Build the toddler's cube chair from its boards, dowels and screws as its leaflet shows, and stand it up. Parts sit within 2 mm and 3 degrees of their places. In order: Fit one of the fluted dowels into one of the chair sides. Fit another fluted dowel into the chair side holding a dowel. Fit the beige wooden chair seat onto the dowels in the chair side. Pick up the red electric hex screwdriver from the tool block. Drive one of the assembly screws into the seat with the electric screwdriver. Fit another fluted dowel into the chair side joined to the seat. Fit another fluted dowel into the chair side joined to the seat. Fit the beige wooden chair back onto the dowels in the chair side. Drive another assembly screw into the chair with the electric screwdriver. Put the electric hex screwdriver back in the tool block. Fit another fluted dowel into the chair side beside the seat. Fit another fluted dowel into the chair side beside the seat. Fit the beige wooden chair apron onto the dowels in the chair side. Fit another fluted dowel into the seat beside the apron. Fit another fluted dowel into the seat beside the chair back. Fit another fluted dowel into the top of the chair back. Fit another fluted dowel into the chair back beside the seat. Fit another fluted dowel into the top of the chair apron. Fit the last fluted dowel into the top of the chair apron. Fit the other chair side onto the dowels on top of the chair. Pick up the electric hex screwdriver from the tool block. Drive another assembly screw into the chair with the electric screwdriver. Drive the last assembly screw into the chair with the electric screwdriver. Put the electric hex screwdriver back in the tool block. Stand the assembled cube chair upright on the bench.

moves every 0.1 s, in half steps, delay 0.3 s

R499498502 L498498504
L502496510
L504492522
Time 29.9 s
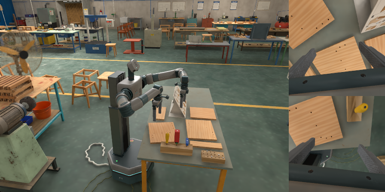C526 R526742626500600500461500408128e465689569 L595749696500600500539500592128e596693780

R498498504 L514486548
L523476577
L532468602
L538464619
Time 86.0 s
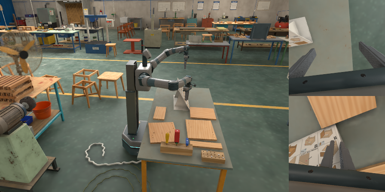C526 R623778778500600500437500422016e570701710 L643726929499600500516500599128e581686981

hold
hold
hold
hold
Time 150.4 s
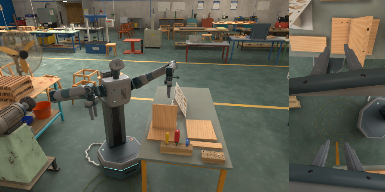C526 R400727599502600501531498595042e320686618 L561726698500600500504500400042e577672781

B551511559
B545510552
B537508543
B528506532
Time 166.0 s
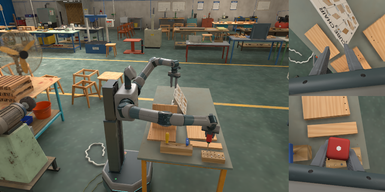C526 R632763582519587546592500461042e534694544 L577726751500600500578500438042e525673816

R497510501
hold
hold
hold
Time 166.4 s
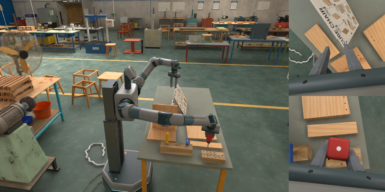C526 R632763582519587546592500461042e534694545 L578726751500600500578500438042e525673816

hold
hold
R498500499
R497488501
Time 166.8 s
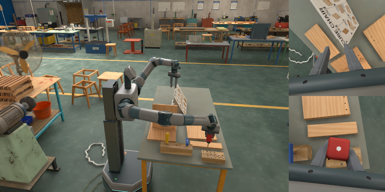C526 R632763582519587546592500462042e535694545 L577726751500600500578500438042e525673816

R498470499
R498450499
R496428500
R496418500
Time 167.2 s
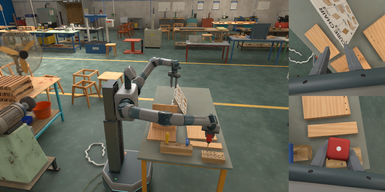C526 R632763582519587546592501461042e535694545 L578726751500600500578500438042e525673816

R496428500
R497446501
R497470501
R498484499
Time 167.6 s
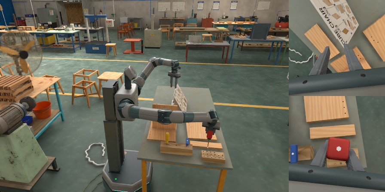C526 R632752582519587546592500461042e533690545 L578726751500600500578500438042e525673816

hold
hold
hold
R492484498
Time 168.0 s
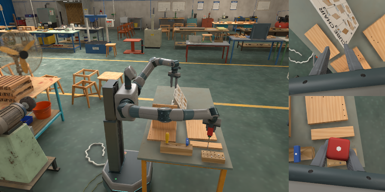C526 R632748582519587546592501461042e533687546 L578726751500600500578500438042e525673816

R483470498
R471442496
R458416494
R449394494
R443382493
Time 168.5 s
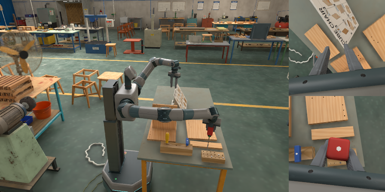C526 R631746582519587546592501461042e533686546 L578726751500600500578500438042e525673816

R441376492
R439374491e460442495
R439374491e460442499
R439376491e462444503
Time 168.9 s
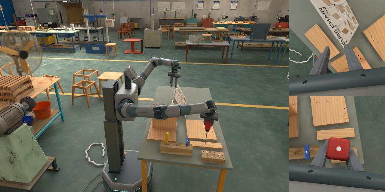C526 R624730581519587546592500461042e526678542 L578726751500600500578500438042e525673816

R441382492e468452506
R447390493e473458509
R458414494e482468509
R471440496e491478509
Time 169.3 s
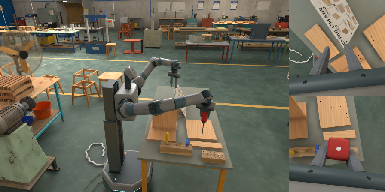C526 R614710580519587546592500461042e517668541 L578726751500600500578500438042e525672816

R483468498
hold
hold
hold
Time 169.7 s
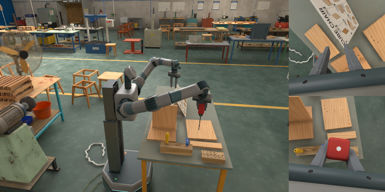C526 R607694579519587546592500461042e512662541 L578726751500600500578500438042e525672816

hold
B498501500
B493505497
B486511494
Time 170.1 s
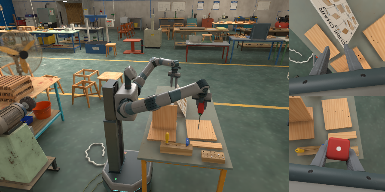C526 R606693579519587546592501461042e512661542 L578726751500600500578500438042e525672816

B478517490
R492490507 B470522487
B464528484
B458532482
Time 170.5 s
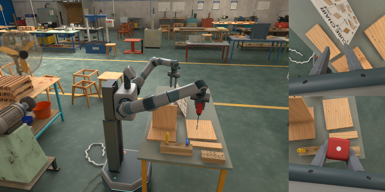C526 R602693579519586546592501460042e508661543 L576726752500600500578501437042e523672818

B454536480
B450539478
B447541476
B444542475
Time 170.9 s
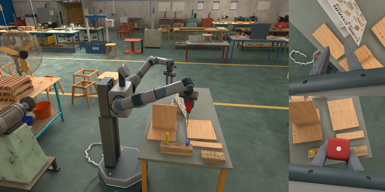C526 R583693587522586545590501456042e489661554 L565726761500600500575500433042e517672828

B443543475
B444544475
B445543475
B448541476
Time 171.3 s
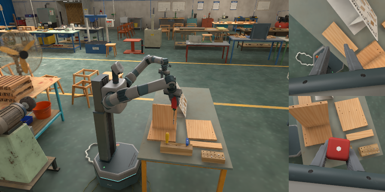C526 R556693599525587544586501450042e462661572 L551726773500600500570500428042e508672843

B451538478
B455534480
B460530483
B467526485
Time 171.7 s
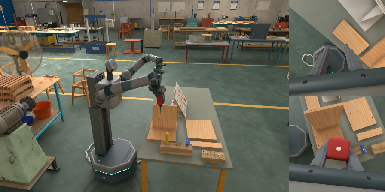C526 R531692613528587541583500444042e435661593 L538726787500600500564500423042e500672859

B473521488
B480515491
B488509495
hold
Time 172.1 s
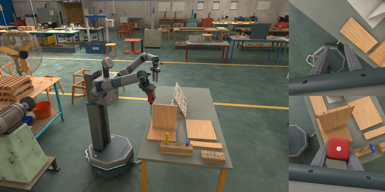C526 R513692623530587540580500439042e415661609 L529726797500600500560500420042e495672872

hold
hold
hold
hold
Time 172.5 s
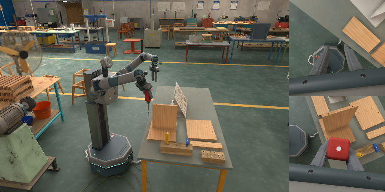C526 R509692626531587540579500438042e409661615 L527726800500600500559500420042e493672876

hold
hold
hold
R497496501 L498500499500500500494
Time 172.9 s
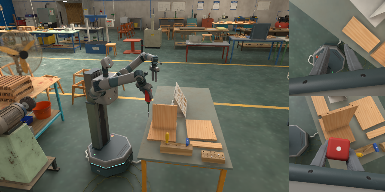C526 R509693626530587540579500439042e409661615 L527726800500600500559500420042e493672876

R493494505500504500500 L496502491502502496500
R485488512500508500500 L491508482502504492500
R473480522500516500500 L485520459504508484500
R459474531500522500500 L481534436505510478500
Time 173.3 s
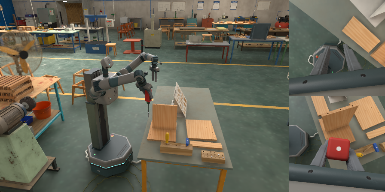C526 R510693626530587540579501438042e409661615 L527726799500600500559500420036e493672877

R446468544500530500500 L474544415506514471500
R438462551501536498500 L473550400507516465500e534452416
R438462554501536498500 L470554392508520463500e539444394
R445466546500532500500 L469556390509520462500e542442371
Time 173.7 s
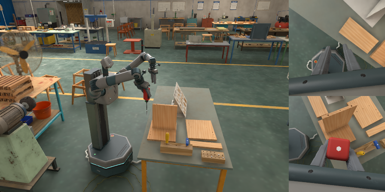C526 R505690630534587536572500431042e403659614 L525730792509600503556497417036e495670873

R459474535500524500500 L469556387509520462500e543446351
R475482523501516503500 L470558388506520463500e541454334
R486488513502508501500 L471556386506520463500
L470554388506520463500
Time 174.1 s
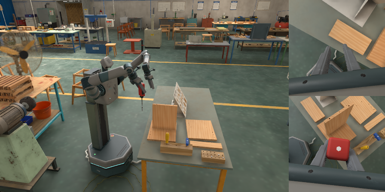C526 R496684638542586528556500417042e388654614 L521740774531595506545491411036e501661856

L469554385509520462500
L471552386509520462500e508502272
L477552384509520462500e494518272
L484552383507520461500e481534281
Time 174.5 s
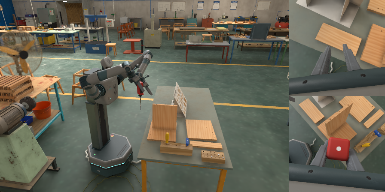C526 R494683640543587527552501415042e384652614 L516749754553585506532487406036e507654825

L491552383506520463500e470552293
L494552382507520461500e460562304
L495552383509520462500e467588325
L494552382509520462500e470606345
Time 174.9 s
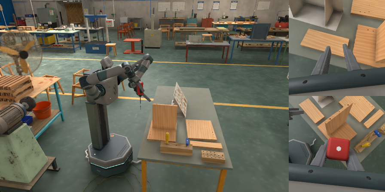C526 R493683640543586527552501415042e384652614 L513759734571570503518486403036e507655786

L495550380509520462500e476622368
L494550382507520461500e473630382
L495548380508520459500e477642400
L493548384509520462500e479646419
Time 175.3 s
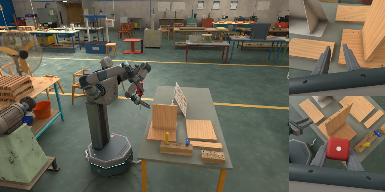C526 R493683640543586527552501415042e384652615 L512768713585553497504489401036e501668755

L493544393508518463500e474632433
L494538407508516468500e473614448
L497526431504514475500e476586463
L499516454505510482500e486562479
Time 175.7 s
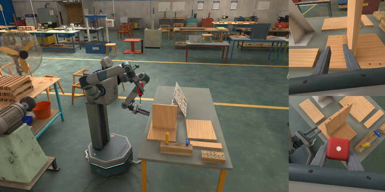C526 R493683640543586527552501415042e384652615 L510777692594533490491495401036e496692736

L500506478
L501502494
hold
hold
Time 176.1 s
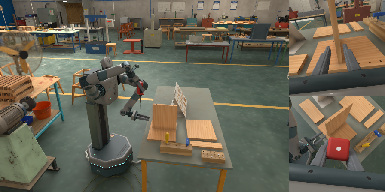C526 R493683640543586527552501415042e384652615 L510782680597520484483500401036e492708729

hold
hold
hold
L501498503
R497494505 L502498505
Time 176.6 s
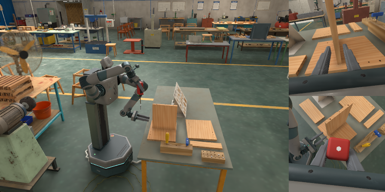C526 R493683640543586527552501415042e384652615 L510782679597519483483500402036e492709728

hold
hold
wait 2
R498496504 L509498500
L523500499498500499500
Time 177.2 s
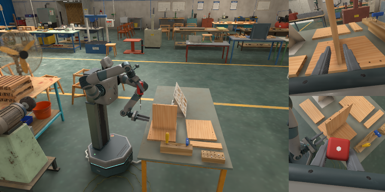C526 R493683640543586527552501415042e384652615 L510782680597519483483500402036e492709729

L547504495
L565506491e529510526
L580508490e540524536
L587508489
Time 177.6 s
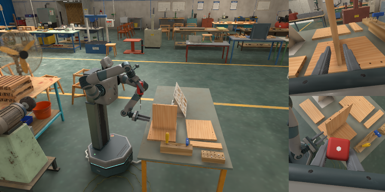C526 R493683640543586527552501415042e384652615 L513782679597519483483500401036e492709729

L590510488
L590510488
L587510489
L582508489
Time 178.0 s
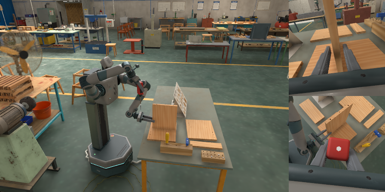C526 R494683640543586527552501415042e384652615 L526784677597519484483500401036e498711734

L565506491
L546502494e514512516
L524500497e511516513
Le507512508
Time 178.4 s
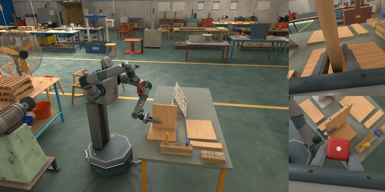C526 R493683640543586527552501415042e384652615 L541786674597519484483500401036e502713739

hold
L498498504500500500464
hold
hold
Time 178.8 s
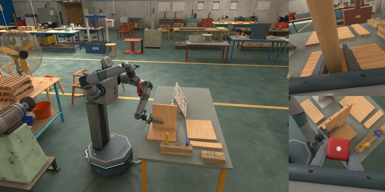C526 R493683640543586527552501415042e384651614 L546787673597519483483500401036e504715741

hold
L499496502
L499484502
L498468504
L498436504
L498402504506500497500e499426506
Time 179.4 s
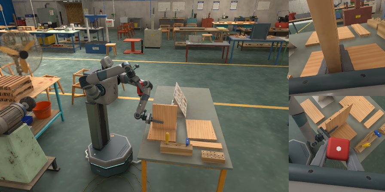C526 R493683640543586527552501415042e384651614 L546787674597519483483500401018e504715741

L500386504523500490500
L499386506542500484500
L499394506559500481500
L499402506566500482500e473444483
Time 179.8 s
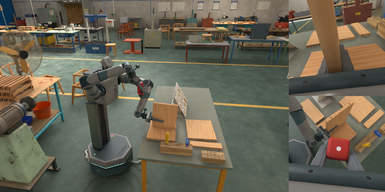C526 R494683640542586527552501415042e384651614 L546781674596523484483502402018e505708743

L499408506567500483500e475452487
L501412507566502480500e481472488
L499424506566502480500e481478485
L499436506568502481500e480486483
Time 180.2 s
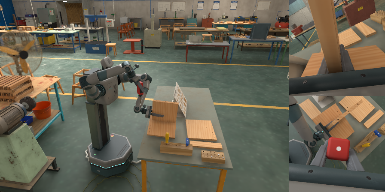C526 R493683640543586527552501415042e384652615 L545765674597521490483536408018e501694740

L499454506570500482500e483502480
L499468506570500482500e482510477
L499482506570500482500e490528479
R497496505 L497494505572502483500e485532472
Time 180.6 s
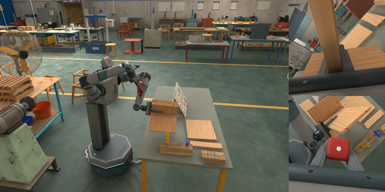C526 R494683640543586527552501415042e384652615 L546754675599515497487572432018e498688739

L497500505572502483500e493540478
L497504505574500484500e490538477
L498504504572500483500e494542481
L496504503574500484500e490538479
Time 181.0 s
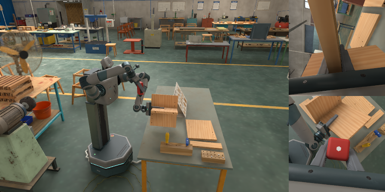C526 R494683640543586527552501415042e384652615 L546752675600507501493595468018e496690736

L498500504574500484500e495538484
L498494504574500484500
L496490503574500484500e495524488
L496486503574502484500e501524494
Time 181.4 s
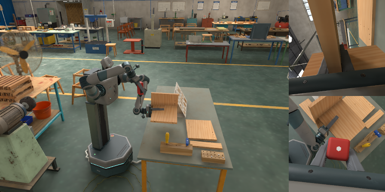C526 R494683640543586527552501415042e384652615 L546754675600499502501599512018e495696734

L496484503575500482500e502520496
L498486504574500484500e504520497
L497484501573500481500e497510494
L497486501574500484500e501508498
